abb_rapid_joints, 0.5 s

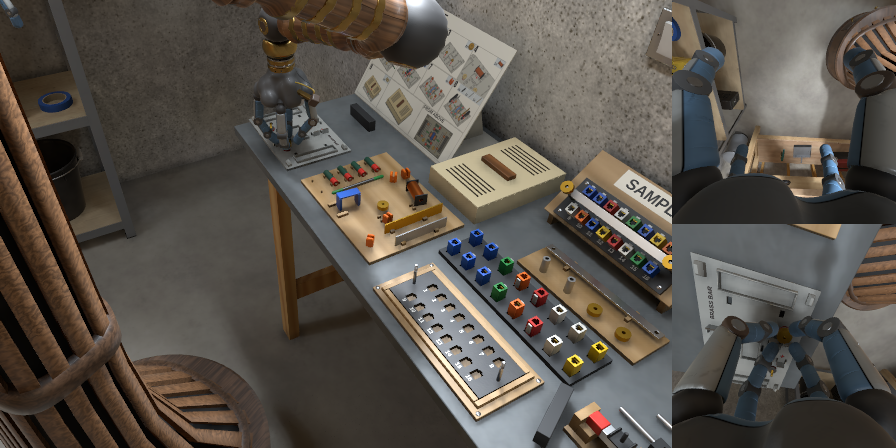R joints 29 63 -108 97 60 -77 -47, 583 -19 41, 0 0 -100, -54 84 0, 29, tips 0 -25 179, 24 0 179, 0 24 179, -24 0 179. L joints 3 75 94 125 -75 -96 -15, 293 655 276, 0 0 -100, 39 -92 0, 195, tips 0 110 179, 110 0 179, 0 -110 179, -110 0 179. Torso joints 533. Base. Camera -300 -779 788, 61 43 -66, 57 -82 0
T_ROB_R: MoveAbsJ [28.9,63.3,-108.3,96.8,60.1,-76.9,-46.6], vmax, fine, tool0;
T_ROB_R: g_MoveTo 29.0;
T_ROB_R: Set_thumb [0.0,-24.6,179.2];
T_ROB_R: Set_index [23.7,-0.3,178.8];
T_ROB_R: Set_middle [0.1,24.0,178.6];
T_ROB_R: Set_ring [-24.2,-0.2,178.7];
T_ROB_L: MoveAbsJ [2.7,74.7,93.8,125.3,-75.1,-95.7,-15.1], vmax, fine, tool0;
T_ROB_L: g_MoveTo 195.4;
T_ROB_L: Set_thumb [0.0,109.8,178.8];
T_ROB_L: Set_index [109.8,0.0,178.8];
T_ROB_L: Set_middle [0.0,-109.8,178.8];
T_ROB_L: Set_ring [-109.8,0.0,178.8];
Set_torso [533.4];
Set_base [0.0,0.0,0.0];

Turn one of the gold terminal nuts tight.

T_ROB_R: MoveAbsJ [25.5,71.2,-115.1,96.9,66.3,-68.9,-100.5], vmax, fine, tool0;
T_ROB_R: g_MoveTo 29.5;
T_ROB_R: Set_thumb [0.0,-23.9,178.5];
T_ROB_R: Set_index [23.6,0.2,178.0];
T_ROB_R: Set_middle [-0.1,24.2,178.5];
T_ROB_R: Set_ring [-23.9,0.0,178.6];
T_ROB_L: MoveAbsJ [2.8,74.7,93.7,125.4,-75.2,-95.8,-15.2], vmax, fine, tool0;
Set_torso [532.5];
